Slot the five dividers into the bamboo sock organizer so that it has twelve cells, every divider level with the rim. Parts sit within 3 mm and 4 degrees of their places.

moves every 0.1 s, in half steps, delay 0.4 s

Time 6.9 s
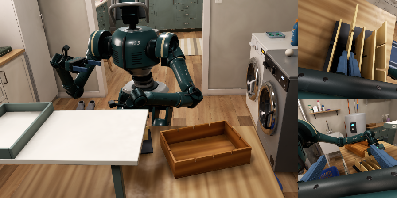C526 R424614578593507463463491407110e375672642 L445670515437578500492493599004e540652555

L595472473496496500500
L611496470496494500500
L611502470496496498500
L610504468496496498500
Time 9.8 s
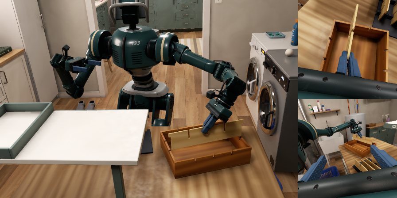C526 R424614578593507463463491407110e375673642 L543659488441578481477506597004e581629572

L496514500
L498512498
L500514500
L502514500498500504500
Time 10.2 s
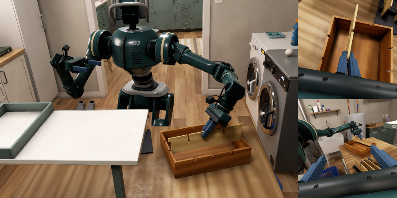C526 R424614578593507463463491407110e375673642 L543664488441579481478506597004e581631573

L502512502498500506500
L502506500
L502502500
hold
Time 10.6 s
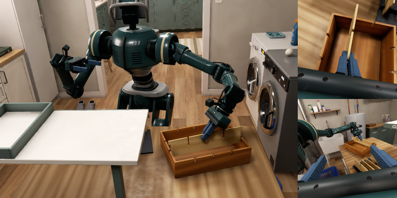C526 R424614578593507463463491407110e375673642 L543667488441578481478506597004e581632573

hold
L500506500
L500514502
L500520502
L500520500
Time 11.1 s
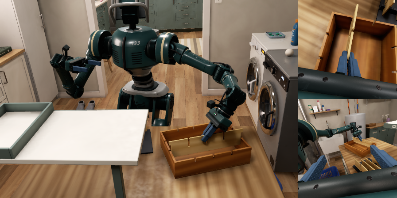C526 R424614578593506463463491407110e375673642 L543668488439577481478507597004e581633574

L500522500
L500524500
L500524500
L500522500e494516502
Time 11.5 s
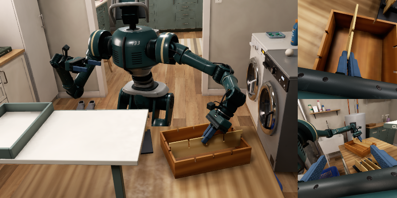C526 R424614578593507463463491407110e375673642 L543671489439577481477507597004e581633574

L500522500
L500528498
L500514500
hold
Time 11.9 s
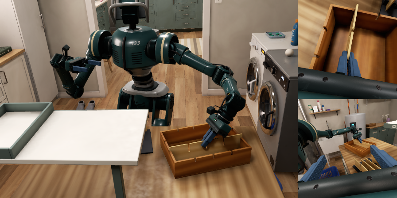C526 R424614578593507463463491407110e375673642 L543675489439577481477506597004e580635574

hold
L500504498500500500518
hold
L500502500
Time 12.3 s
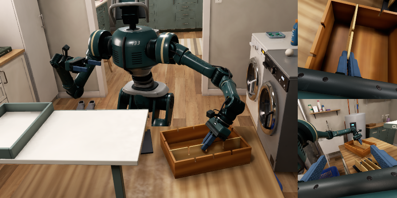C526 R424614579593506463463491407110e375673642 L543679489439577481478507597004e579638574

hold
L500494500
L500472500
L500442500
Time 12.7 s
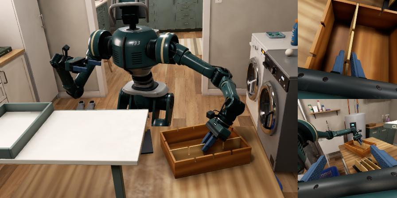C526 R424614578593507463463491407110e375673642 L543680488439577481478506597021e579638574

L494414504
L481406511
L450430529502502500500
L418464545502504500500
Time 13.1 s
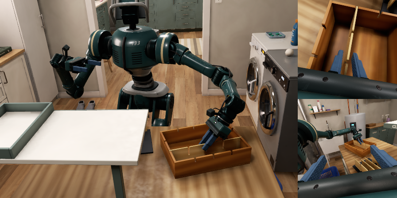C526 R424614578593507463463491407110e375673642 L543676489439577481477507597022e580637574

L403490553502504500500
L399498556502504500500
L397500558502506500500
L399500556502506500500
